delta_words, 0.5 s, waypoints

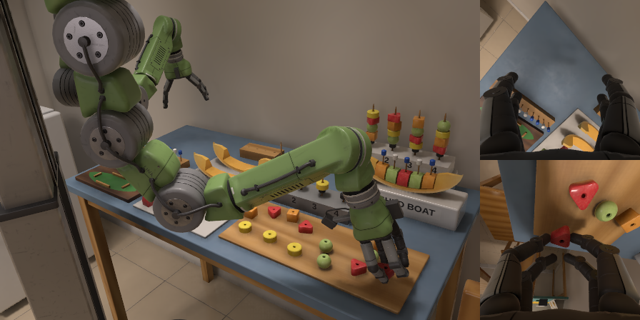R 244 525 596, 37 92 -14, 36 0 93, 27, tips 19 -21 147, 18 22 146, -18 13 144, -18 -13 144. L -228 408 1407, 8 98 19, 99 -10 7, 126, tips 18 74 147, 18 -74 147, -18 -74 147, -18 74 147. Base. Camera 583, -3 43 90, 100 8 0

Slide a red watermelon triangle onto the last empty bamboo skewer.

R left 6 up 59 away 69 ccw 13 close 15t500509497i501488496m500496498r500504498 L right 0 tipaway 0 B500500500
